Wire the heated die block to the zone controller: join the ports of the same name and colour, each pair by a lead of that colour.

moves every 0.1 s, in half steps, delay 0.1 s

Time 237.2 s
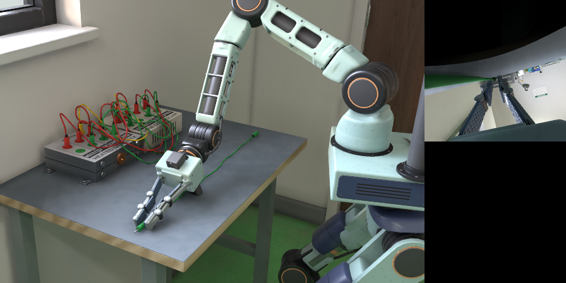C524 R466650498456535417588500453016e524551592

R500504500501498498483
hold
hold
hold
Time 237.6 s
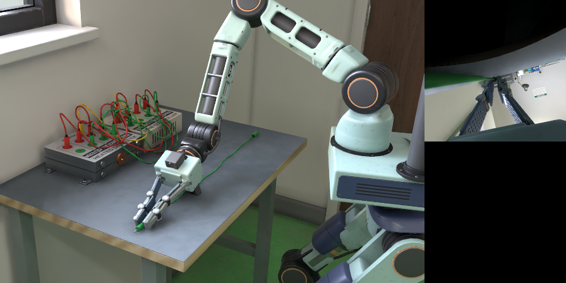C524 R465650498457535417589500454011e524551592

hold
hold
hold
hold
R504490501504498500500
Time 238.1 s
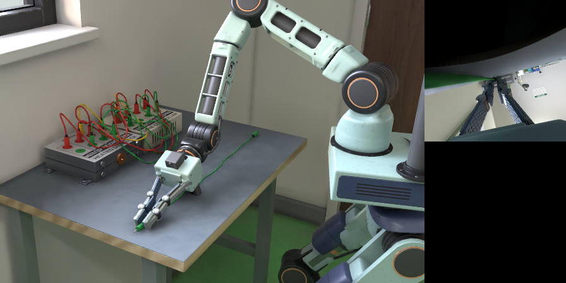C524 R465650498457535417589500454010e524551592

R505474508509496499500
R501448515516492502500
R498432521523486502500
R494424526529482503500
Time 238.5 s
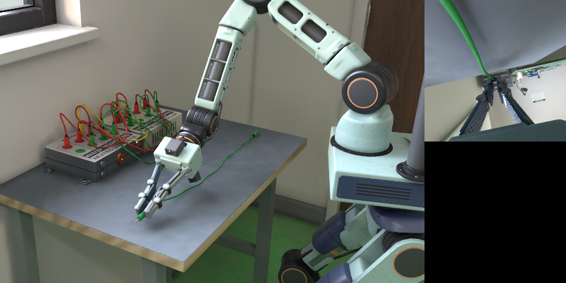C524 R466642500460542419591505458010e528542590

R486422531531480503500
R479428533531480503500
R474432535533482502500
R470434538533482502500
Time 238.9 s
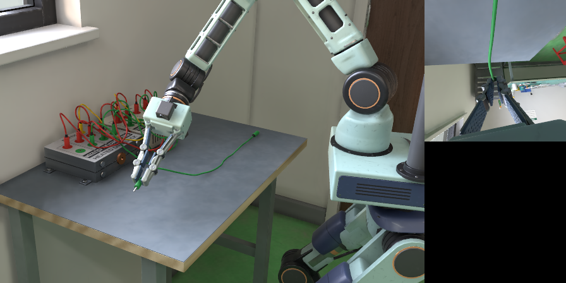C524 R462626507470560426595515474010e540521576

R468438539533482504500
R462444543533480504500
R460450542532480502500
R459456546533482502500
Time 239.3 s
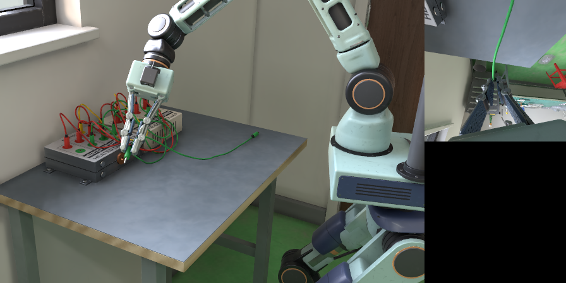C524 R455612516478577440597522492010e545514564

R460462549533482504500
R458468548533482504500
R455476551533482504500
R455486551533482504500
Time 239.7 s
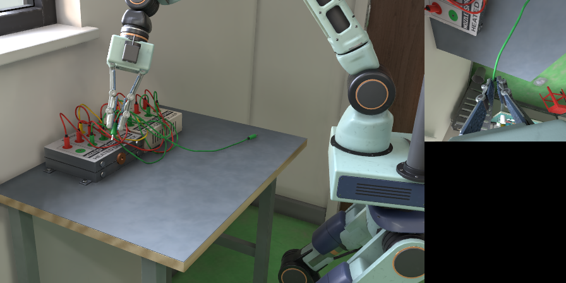C524 R446604527483589458596524511010e542515559

R456490552533482504500
R456494552533480504500
R457498550533480504500
R456500552533482504500
